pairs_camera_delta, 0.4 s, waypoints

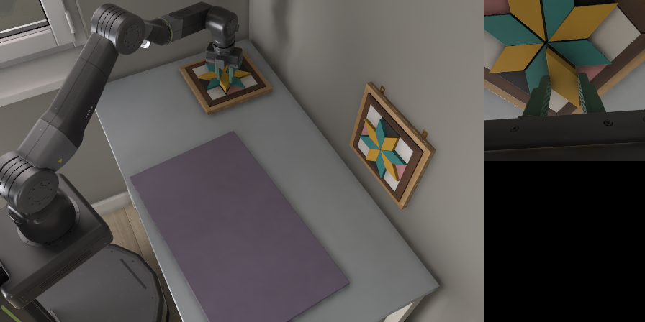R -56 -283 1598, 1 60 80, 95 24 -19, 34. Base. Camera 1169, 0 -60 -80

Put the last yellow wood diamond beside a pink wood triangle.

position x=-1 y=+1 z=+12 rotation rx=+0.0 ry=+0.0 rz=-0.1 grip=-34 | base forward=+0 left=+0 turn_left=+0.0
